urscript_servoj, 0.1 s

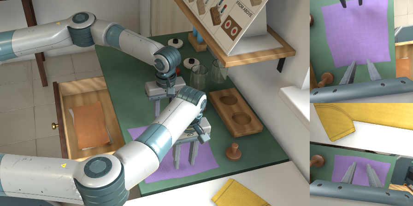R joints 101 34 -99 76 -81 89 -49, 718 -256 840, 0 1 -100, -100 0 0, 40. L joints 99 0 -97 56 101 -89 -35, 718 -48 839, -1 0 -100, -100 0 1, 40. Torso joints 520. Base. Camera 410 -916 1720, 23 72 -66, 96 -29 1
servoj([1.7588, 0.5936, -1.7241, 1.3232, -1.4077, 1.5585, -0.8504]) # right
rq_move(176) # right
servoj([1.7285, 0.0069, -1.6930, 0.9753, 1.7690, -1.5613, -0.6117]) # left
rq_move(175) # left
set_torso([0.520])
set_base([0.000, 0.000, 0.0000])

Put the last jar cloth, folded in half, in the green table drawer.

servoj([1.7520, 0.5998, -1.7261, 1.3318, -1.4127, 1.5509, -0.8485]) # right
servoj([1.7218, 0.0044, -1.6947, 0.9790, 1.7647, -1.5548, -0.6058]) # left
set_base([0.000, 0.000, 0.0006])
